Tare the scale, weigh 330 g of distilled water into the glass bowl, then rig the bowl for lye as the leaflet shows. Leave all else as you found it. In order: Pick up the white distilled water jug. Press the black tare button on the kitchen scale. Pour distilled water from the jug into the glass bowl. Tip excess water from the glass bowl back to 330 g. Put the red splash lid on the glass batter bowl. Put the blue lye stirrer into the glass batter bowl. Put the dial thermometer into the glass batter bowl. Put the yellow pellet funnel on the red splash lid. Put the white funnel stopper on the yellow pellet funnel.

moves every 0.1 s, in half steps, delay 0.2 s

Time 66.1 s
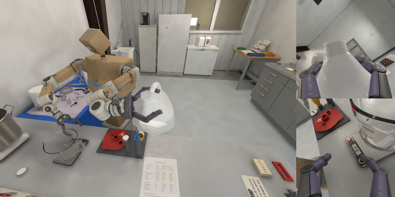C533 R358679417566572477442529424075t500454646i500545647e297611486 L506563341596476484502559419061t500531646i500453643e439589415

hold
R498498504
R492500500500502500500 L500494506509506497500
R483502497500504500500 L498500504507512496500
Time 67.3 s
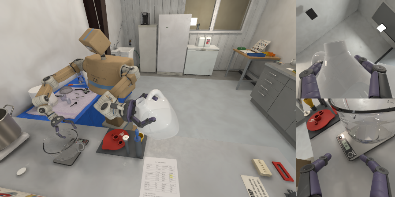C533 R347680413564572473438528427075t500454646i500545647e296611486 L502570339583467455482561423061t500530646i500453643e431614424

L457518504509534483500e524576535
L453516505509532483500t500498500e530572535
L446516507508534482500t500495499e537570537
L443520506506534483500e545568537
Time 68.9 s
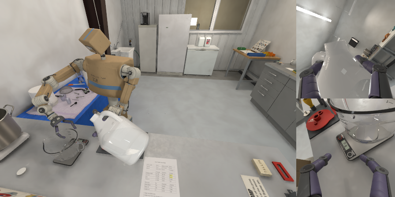C533 R347680413564572472437527427075t500454646i500545647e296610486 L444595342499457410445576465062t500533646i500454644e445654455

L403520514501526483500e511504498
L402522515501526483500e509502495
L405524515501526483500e506500492
L402524515499526482500e505496487
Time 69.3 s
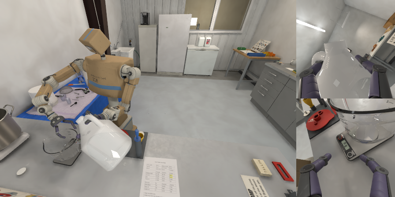C533 R347680413564572472437527427075t500454646i500545647e296610486 L424601345479459411443579477061t500532646i500454644e447656458

L403528514498524483500e503494483
L406528514498522486500e501492480
L407530515499522484500e499492479
L406532516496522484500e498488474
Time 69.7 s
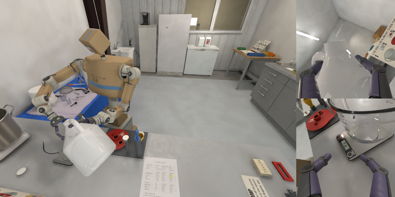C533 R347680413564572472437527427075t500454646i500545647e296610486 L403609348462461416443581487061t500532646i500454644e446656458

L409536517496520484500e508488465
L413540518495518483500e511488462
L427544527487514477500e511492468
L438546536477510469500e509494475
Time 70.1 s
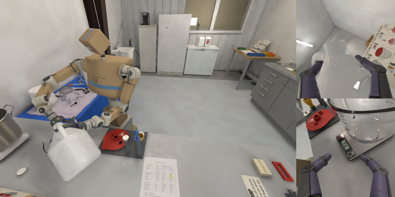C533 R347680413564572472437527427075t500454646i500545647e296610486 L384618351449462423444583496062t500532646i500454644e445654456

L452538539470506465500e514496476
L466528537470502465500e515498478
L481516526474500472500t500499500e514496476
L487506518481500477500e511496476
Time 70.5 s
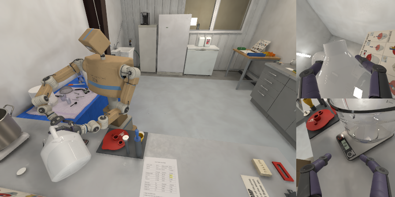C533 R347680413564572472437527427075t500454646i500545647e296610486 L370629358439461431455589490062t500532646i500454644e446654454

L493496507486500483500t500498499e506494478
L496492504t500496499e505494479
Lt500494499e504494480
Lt500492499
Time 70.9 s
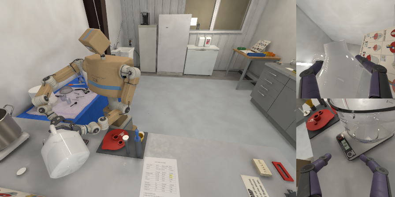C533 R347680413564572472437527427075t500454646i500545647e296610486 L367632361435460435463591481062t500533646i500454644e448654453

hold
hold
hold
hold
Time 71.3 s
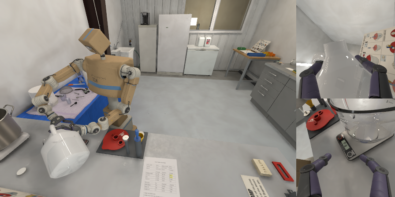C533 R347680413564572472437527427075t500454646i500545647e296610486 L367632361435460435463591480061t500531646i500454644e448654453

R504498504
hold
hold
hold
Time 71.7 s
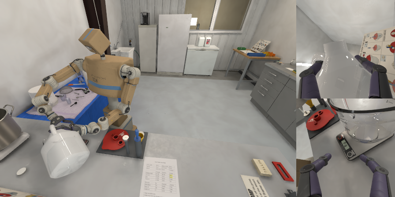C533 R347680413564572472437527427075t500454646i500545647e296610486 L367632361435460435463591481061t500531646i500454643e448654453

L497490506488500484500
L493490510481500477500
L494486508477500475500
L496484507477500475500
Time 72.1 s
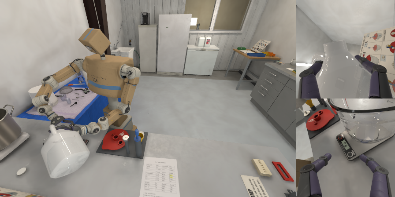C533 R347681413564572472437527427075t500454646i500545647e296611486 L366633362435460436465591480061t500531646i500454643e448654453

R501496504 L498486504482500478500
L498486504485502481500
L498486504488502484500
L497486503489500485500
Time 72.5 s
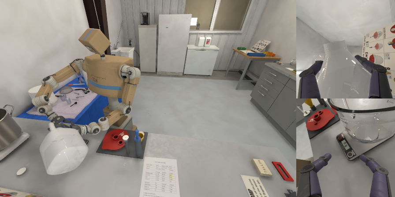C533 R347681413564572472437527427075t500454646i500545647e296611486 L365632363431460440474592470061t500531646i500454643e451654451

L499488501491500487500
hold
R501496504
hold
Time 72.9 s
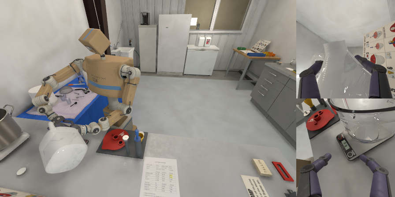C533 R347681413564572472437527427075t500454646i500545647e296611486 L365631363429460441476591467061t500531646i500454643e452654450

hold
hold
hold
hold
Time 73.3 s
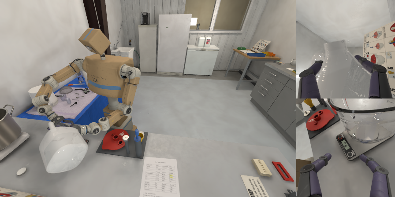C533 R347680413564572472437527427075t500454646i500545647e296611486 L365631363429460442476591467061t500531645i500453643e452654449

hold
hold
hold
hold
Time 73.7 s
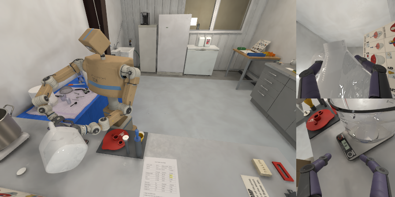C533 R347680413564572472437527427075t500454646i500545647e296610486 L365631363429460442476591467061t500530645i500453643e452654449

hold
hold
L498488504489500485500
L497488506486500483500
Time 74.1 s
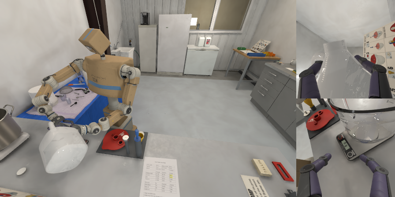C533 R347680413564572472437527427075t500454646i500545647e296611486 L365631363429460442476591467061t500530645i500453643e452654449

hold
L500490503
hold
hold
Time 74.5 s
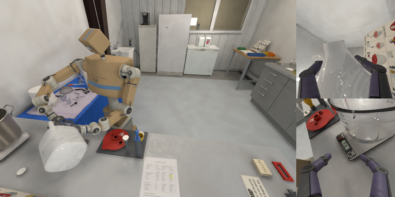C533 R347680413564572472437527427075t500454646i500545647e296610486 L365630363428461443479591464061t500530645i500453643e453654449

hold
hold
hold
hold
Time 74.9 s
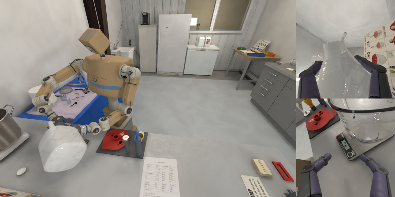C533 R347680413564572472437527427075t500454646i500545647e296611486 L365630363428461443479591464061t500530645i500453643e453654449

hold
hold
hold
hold
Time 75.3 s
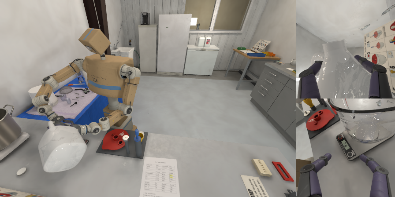C533 R347680413564572472437527427075t500454646i500545647e296611486 L365630363428461443479591464061t500530645i500453643e453654449

hold
hold
L497488503489500485500
L497488503486500483500
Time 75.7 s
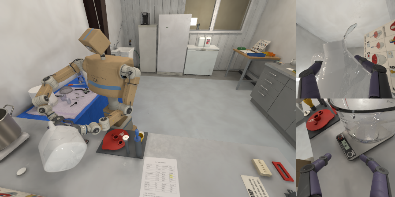C533 R347680413564572472437527427075t500454646i500545647e296611486 L365630363428461443479591464061t500530645i500453643e453654449

L498486504
L500490503492500488500
hold
hold
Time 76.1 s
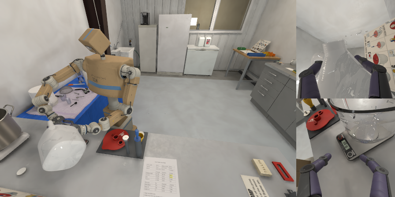C533 R347680413564572472437527427075t500454646i500545647e296610486 L365630364427461444482590461061t500530645i500453643e453653448

hold
hold
hold
hold
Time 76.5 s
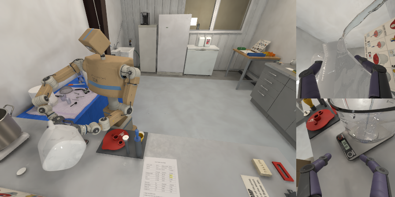C533 R347680413564572472437527427075t500454646i500545647e296611486 L365630363427461444482590461061t500530645i500453643e453653448

hold
hold
hold
hold
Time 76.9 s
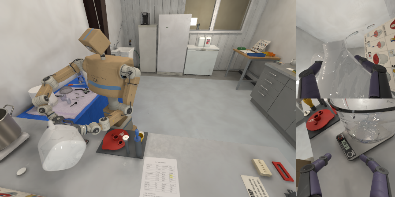C533 R347680413564572472437527427075t500454646i500545647e296611486 L365630363427461444482590461061t500530645i500453643e453653448

hold
hold
L498490504492500488500
L498488504491500487500
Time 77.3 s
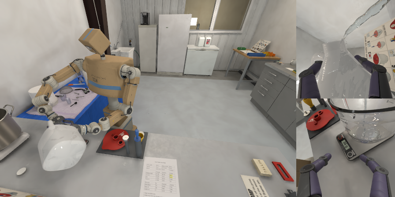C533 R347680413564572472437527427075t500454646i500545647e296611486 L365630363427461444482590461061t500530645i500453643e453653448

hold
hold
hold
hold
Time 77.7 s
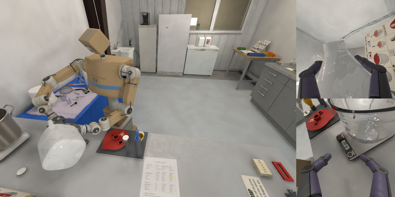C533 R347680413564572472437527427075t500454646i500545647e296610486 L365630364427461445483590459061t500530645i500453643e454653448

hold
hold
hold
hold
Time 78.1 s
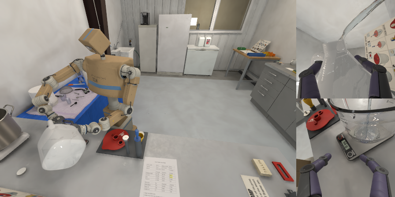C533 R347680413564572472437527427075t500454646i500545647e296611486 L365630364427461445483590459061t500530645i500453643e454653447

hold
hold
hold
L498490504492500488500
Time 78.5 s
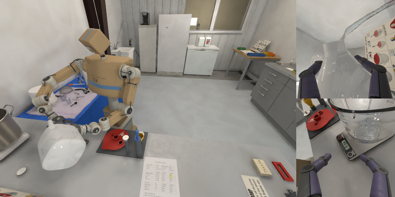C533 R347680413564572472437527427075t500454646i500545647e296611486 L365630364427461445483590459061t500530645i500453643e454653447

L498490504491500487500
hold
hold
hold
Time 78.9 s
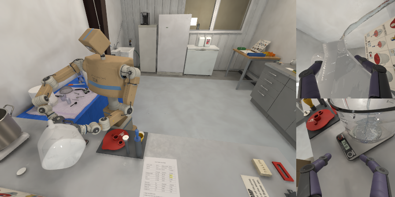C533 R347680413564572472437527427075t500454646i500545647e296611486 L365630364426461445484589458061t500530645i500453643e454653447

L499490501
L500490500
hold
hold
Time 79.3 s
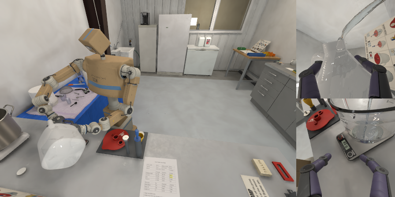C533 R347680413564572472437527427075t500454646i500545647e296611486 L365629364426461445484589458061t500530645i500453643e454653447

L500492503491500487500
L500492503486500485500
hold
L499490501491502487500
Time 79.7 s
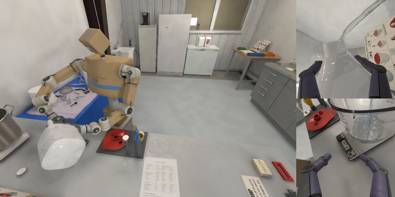C533 R347680413564572472437527427075t500454646i500545647e296611486 L365630364426461445485589457061t500530645i500453643e455653447

hold
L500490503492500488500
hold
L500490503493500490500
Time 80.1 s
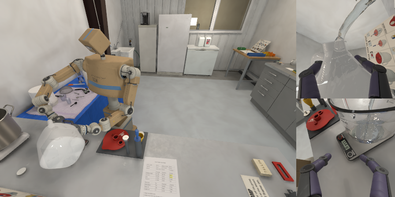C533 R347680413564572472437527427075t500454646i500545647e296610486 L365629363424461447487588454061t500530645i500453643e455652445

L500490503493500490500
hold
hold
L497492503493500490500
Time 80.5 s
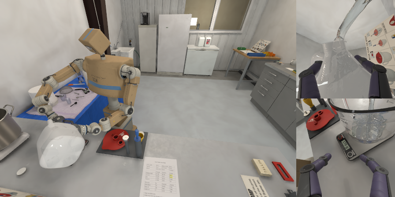C533 R347680413564572472437527427075t500454646i500545647e296611486 L365629364424461447488587453061t500530645i500453643e456652445

hold
hold
hold
hold
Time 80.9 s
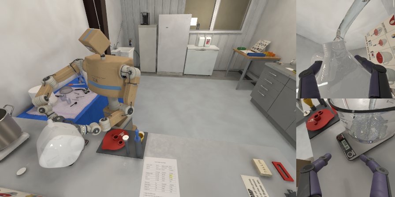C533 R347680413564572472437527427075t500454646i500545647e296610486 L364629364424462448489587452061t500530645i500452643e456652445

hold
hold
hold
hold
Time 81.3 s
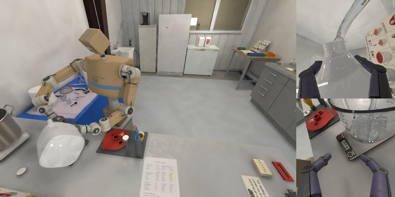C533 R347680413564572472437527427075t500454646i500545647e296610486 L364629364424462448489587452061t500530645i500452643e456652445

hold
hold
hold
hold
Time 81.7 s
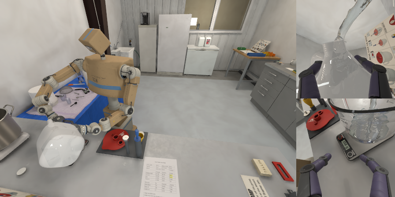C533 R347680413564572472437527427075t500454646i500545647e296610486 L364629364424462448489587452061t500530645i500452643e456652445

L501494501499500496500
L503496500501500499500
L501496501
hold
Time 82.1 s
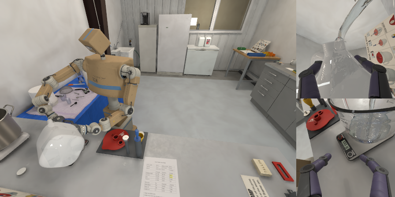C533 R347680413564572472437527427075t500454646i500545647e296610486 L365629364424461448489587452061t500530645i500452643e456652445

hold
hold
hold
hold
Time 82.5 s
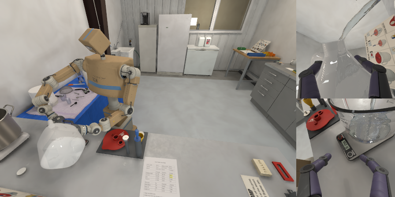C533 R347680413564572472437527427075t500454646i500545647e296610486 L365630363425461447487588454061t500530645i500452643e455653446

hold
hold
hold
hold
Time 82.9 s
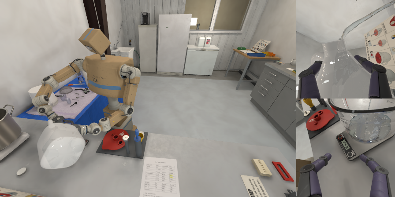C533 R347680413564572472437527427075t500454646i500545647e296610486 L365630363425461447487588454061t500530645i500452643e455653446

hold
L501496501504500502500
L503502497512500508500
L503506497517500512500
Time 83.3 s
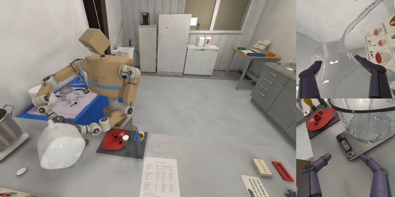C533 R347680413564572472437527427075t500454646i500545647e296610486 L365630363425461447487588454061t500530645i500452643e455653446

L504502496517500512500
L506500497517500512500
L510494493517500512500
L513484488515500510500
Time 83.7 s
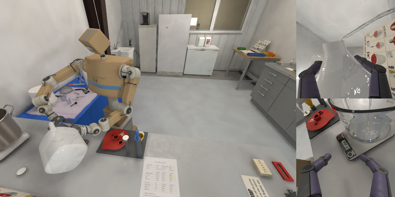C533 R347680413564572472437527427075t500454646i500545647e296610486 L366632362430460441475591466061t500530645i500452643e452653449

L519474482515500510500
L523466478515500510500
L523464478514500509500
L516472485506500503500
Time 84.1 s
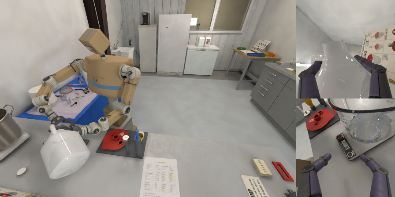C533 R347680413564572472437527427075t500454646i500545647e296610486 L369630359435460435463591481061t500530645i500452643e449654452

L506484495499500496500
hold
hold
hold
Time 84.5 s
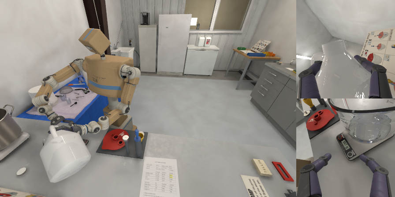C533 R347680413564572472437527427075t500454646i500545647e296610486 L372627355438460432455589489061t500530645i500452643e448653452

hold
hold
hold
hold
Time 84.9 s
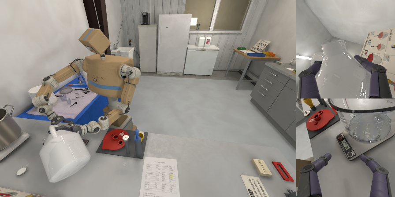C533 R347680413564572472437527427075t500454646i500545647e296610486 L372627356438461432455589489061t500530645i500452643e448653452

hold
hold
hold
hold
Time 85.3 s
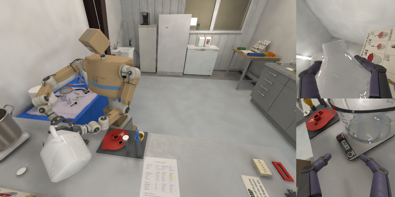C533 R347680413564572472437527427075t500454646i500545647e296610486 L372627355439461432455589489061t500530645i500452643e448654452

hold
hold
Lt500504501
Lt500505502
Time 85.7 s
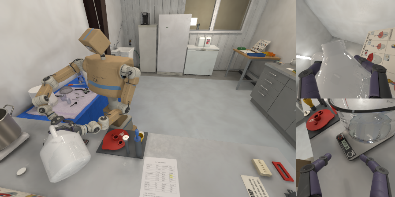C533 R347680413564572472437527427075t500454646i500545647e296610486 L372627356438461432455589489061t500530645i500452643e448653452

Lt500505502
Lt500500501
Lt500495500
Lt500490498
